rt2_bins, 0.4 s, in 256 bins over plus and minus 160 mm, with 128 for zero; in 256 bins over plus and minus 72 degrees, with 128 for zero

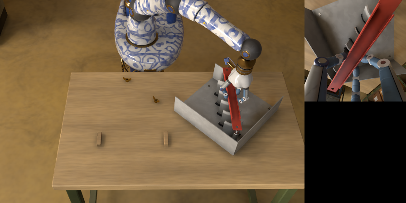R 510 367 1006, 0 -4 -100, 2 100 -4, 35, tips 0 -31 147, 17 14 145, -18 14 145. Base. Camera 1424 13 2141, -62 2 -79, 2 100 1

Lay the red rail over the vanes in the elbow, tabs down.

0 130 129 127 127 131 129 220 128 128 128 128 128 128 128 128 128 128 128 128
